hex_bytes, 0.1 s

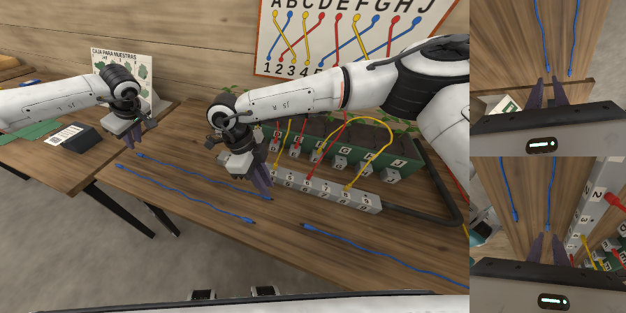R 95 403 239, 45 88 -16, 42 -5 91, 23. L -361 384 414, -40 89 20, -37 5 -93, 23. Base. Camera 463, 0 74 67, 100 0 0

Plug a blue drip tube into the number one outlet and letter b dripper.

81680581A8017D67B0D1A82D7F88667D9781828D1A800800800
